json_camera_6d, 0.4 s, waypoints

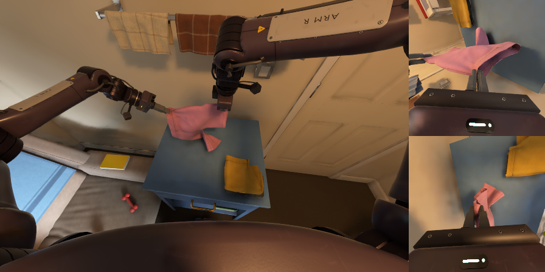R 78 -118 553, 6 29 96, -15 95 -28, 9. L -172 -114 627, 79 29 54, -59 14 79, 2. Base. Camera 703, 0 -60 -80
{"right": {"position": [0.078, -0.118, 0.553], "rotation": [0.988, 0.125, -0.095, -0.147, 0.949, -0.279], "gripper": 0.009}, "left": {"position": [-0.172, -0.114, 0.627], "rotation": [-0.151, 0.946, -0.285, -0.594, 0.144, 0.792], "gripper": 0.002}, "base": [0.000, 0.000, 0.000]}

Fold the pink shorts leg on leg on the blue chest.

{"right": {"position": [0.065, -0.107, 0.551], "rotation": [0.988, 0.124, -0.094, -0.146, 0.949, -0.280], "gripper": 0.005}, "left": {"position": [-0.186, -0.102, 0.626], "rotation": [-0.143, 0.945, -0.294, -0.601, 0.153, 0.785], "gripper": 0.004}, "base": [0.000, 0.000, 0.000]}
